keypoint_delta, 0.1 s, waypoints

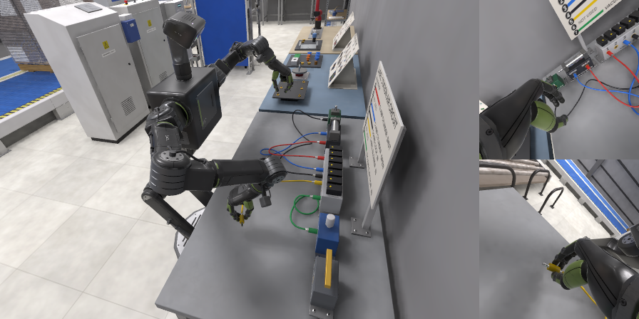R -45 679 563, 0 100 0, -99 0 12, 10, tips 14 33 124, 24 58 126, 6 58 125, -10 40 59, -21 40 53. L 164 500 1175, -1 100 0, -97 -1 23, 24, tips 14 -27 124, 24 -67 125, 6 -67 126, -10 -40 66, -21 -40 59. Base. Camera 749, -5 61 79, 100 8 0

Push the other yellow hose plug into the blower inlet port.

R510480482490500503509500495t503521492i498489496m500491496r500500499l500501499 L499500500506500499498500501t500500500m499501500r500500499l500500499 B500500500
